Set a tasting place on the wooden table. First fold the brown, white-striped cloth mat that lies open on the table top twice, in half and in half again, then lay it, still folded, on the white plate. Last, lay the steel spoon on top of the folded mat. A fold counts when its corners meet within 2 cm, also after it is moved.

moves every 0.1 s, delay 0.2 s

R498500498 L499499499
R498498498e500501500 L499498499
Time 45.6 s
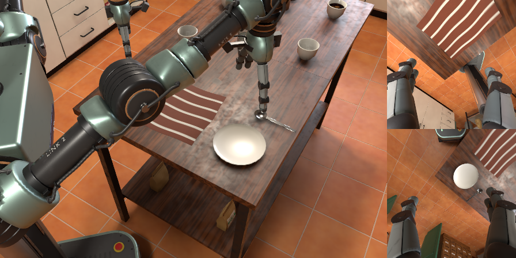C549 R531642412500600500478500598126t500425646i512574647m488574647e469609369 L443668486500600500522500402126t500575645i512426647m488426647e367595506

R498494498e499495500 L499494499
R498488497e500488500 L498488498e501488499
R497484497e500485500 L498483498e501483499
R497479497e502484500 L498478498e501478498
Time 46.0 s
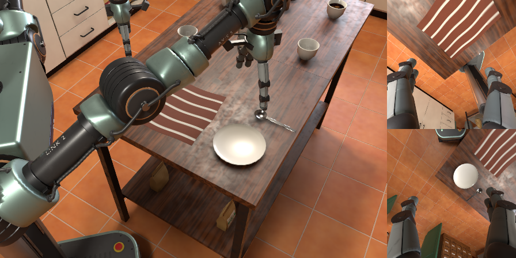C549 R531640412500600500478500598126t500425646i512574647m488574647e469607369 L443665486500600500522500402126t500575645i512426647m488426647e367593506

R498474498e504486501 L499473499e501473497
R498471498e503482500 L499470499e501470495
R498473498e501478500 L499472499e501472496
R498475498e500477500 L499475499e501475499
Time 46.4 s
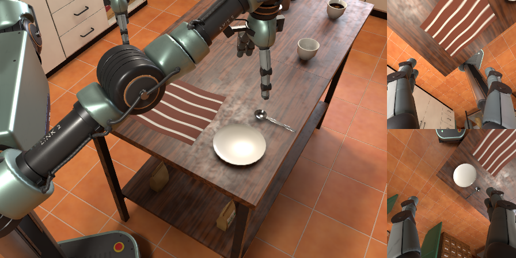C549 R531631412500600500478500598126t500425646i512574647m488574647e469601369 L443657486500600500522500402126t500575645i512426647m488426647e367586506

R498476498e501478500 L499475499e502475499
R498476498e501478500 L499476499e502476499
R498476498e500478500 L499476499e502476499
R499477497e501478500 L499477498e502477500
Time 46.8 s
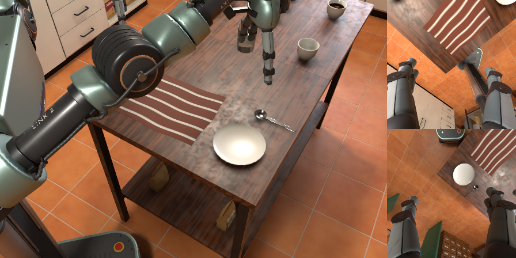C549 R531620412500600500478500598126t500425646i512574647m488574647e469592369 L443646486500600500522500402126t500575645i512426647m488426647e367575505

R499475497e500478500 L498475498e501475498
R498475498e500477500 L498475498e501475499
R498475498e500477500 L499475499e501475499
R498477498e501479500 L499476499e502476499
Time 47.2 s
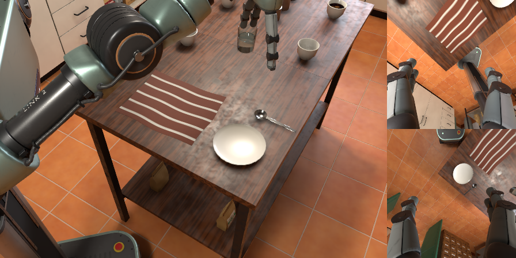C549 R531610411500600500478500598126t500425646i512574647m488574647e469582369 L443636486500600500522500402126t500575645i512426647m488426647e367565505

R498475498e500478500 L499475499e502475499
R498476498e500478500 L499476498e501476499
R498475498e500477500 L498475498e501475499
R498475497e500477500 L498475498e501475499
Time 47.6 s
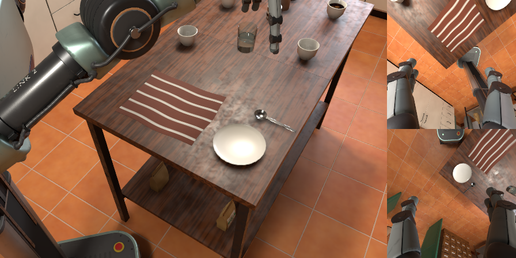C549 R531601412500600500478500598126t500425646i512574647m488574647e469572369 L443626486500600500522500402126t500575645i512426647m488426647e367555505

R498476497e501478500 L498476499e502476500
R498480497e500478500 L499479499e503479502
R498486498e498477500 L499485499e503484503
R498491498e498485500 L499491499e502490502
